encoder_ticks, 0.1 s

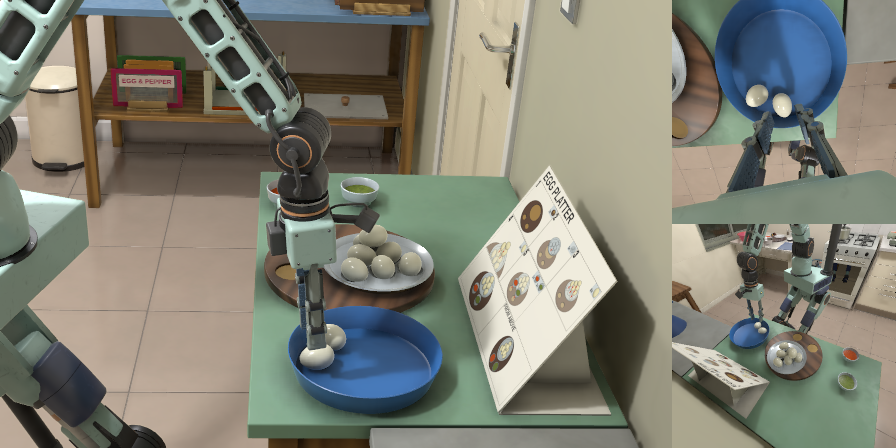R joints -14 28 -6 115 8 33 -25, 482 86 80, 8 4 -100, 48 -88 0, 40. Torso joints 261. Camera 764 -946 819, -21 85 -48, 96 26 5
1884,2363,1985,3356,2135,2423,1763,40,261

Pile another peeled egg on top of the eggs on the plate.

1884,2376,1985,3357,2135,2408,1762,40,261
